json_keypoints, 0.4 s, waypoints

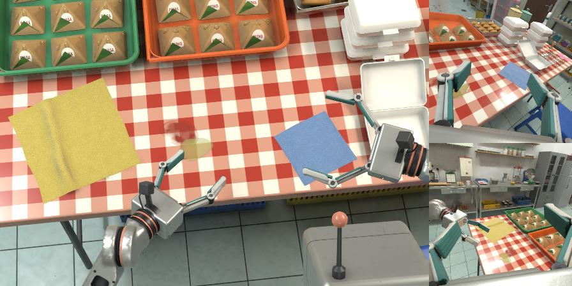R 515 4 1208, 43 90 -7, 87 -40 29, 144. L 550 229 984, 69 -67 -29, -67 -73 11, 105. Camera -47 256 2469, 40 -4 -91, -11 -99 0
{"right": {"points": [462.9, -103.9, 1216.1, 443.4, 36.4, 1183.6, 586.1, -28.3, 1231.8]}, "left": {"points": [467.1, 308.9, 1018.3, 507.7, 182.8, 990.8, 591.6, 274.7, 977.5]}}

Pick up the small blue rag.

{"right": {"points": [463.4, -104.1, 1215.7, 443.7, 36.2, 1183.2, 586.4, -28.3, 1231.3]}, "left": {"points": [525.9, 186.4, 992.8, 552.8, 65.8, 944.1, 638.3, 140.9, 938.6]}}
